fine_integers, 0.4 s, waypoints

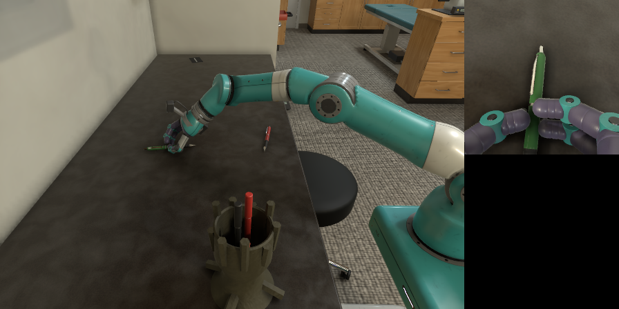R 698 -250 9, 73 8 -68, 27 -94 19, 3, tips 0 -16 108, 10 1 108, -10 3 109. Camera 498 431 448, 3 -82 -57, -100 -3 -1
69845,-25000,910,27763,5031,12362,328,0,-1570,10821,967,75,10817,-967,321,10947

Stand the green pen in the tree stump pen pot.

66867,-23577,833,27766,5028,12362,0,0,-1340,10731,967,35,10802,-967,-38,10815
